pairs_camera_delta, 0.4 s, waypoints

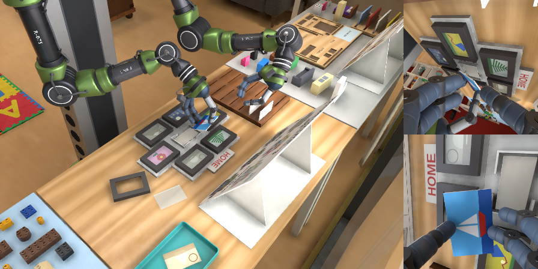R 6 -52 1109, 22 83 51, -83 -11 55, 41, tips 0 -25 146, 12 39 147, -12 27 148. L 145 -124 1129, -76 56 33, 45 82 -35, 19, tips 0 19 146, 12 -17 147, -12 -17 146. Base. Camera 839, 4 -70 -71

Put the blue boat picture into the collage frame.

R: position x=-39 y=+17 z=+6 rotation rx=+13.3 ry=-2.3 rz=+15.3 grip=-14 thumb thumb_x=+0 thumb_y=+15 thumb_z=-4 index index_x=+0 index_y=+0 index_z=+0 middle middle_x=+0 middle_y=-26 middle_z=-9 | L: position x=+5 y=-10 z=+9 rotation rx=-8.2 ry=+19.0 rz=+0.1 grip=+1 thumb thumb_x=+0 thumb_y=+0 thumb_z=+0 index index_x=+0 index_y=+1 index_z=+0 middle middle_x=+0 middle_y=+1 middle_z=+0 | base forward=+0 left=+0 turn_left=+0.0
